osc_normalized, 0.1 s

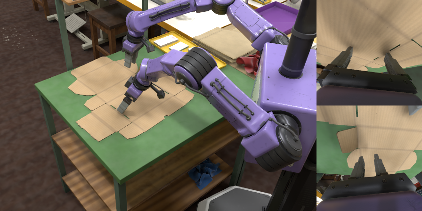R 646 -260 82, 20 -6 -98, 25 97 -1, 30. L 594 -71 23, 47 -8 -88, 15 99 0, 94. Base. Camera 226 894 884, 18 -74 -65, -96 -26 3

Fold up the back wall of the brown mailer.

[-0.056, -0.058, 0.003, -0.001, -0.003, -0.090, -0.50, -0.029, 0.030, -0.006, -0.010, -0.001, 0.064, -1.00, 0.000, 0.000, 0.000]
